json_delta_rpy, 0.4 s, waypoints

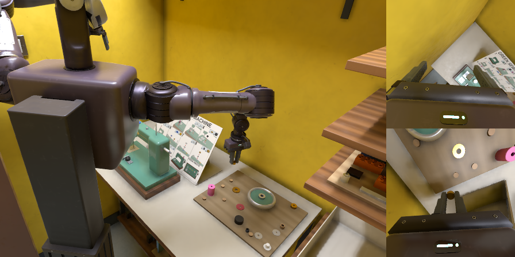R 414 -503 108, 1 0 -100, -48 88 -1, 18. L 600 213 554, 39 -1 -92, -1 -100 0, 110. Base. Camera -601 -372 822, 87 7 -48, 11 -99 6

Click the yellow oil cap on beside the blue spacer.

{"right": {"position": {"x": 77.9, "y": 2.3, "z": 136.8}, "rotation": {"roll": 0.4, "pitch": 0.3, "yaw": 24.7}, "grip": 0.00}, "left": {"position": {"x": 1.1, "y": -0.1, "z": -0.5}}, "base": {"forward": -0.2, "left": -0.1, "turn_left": 0.0}}
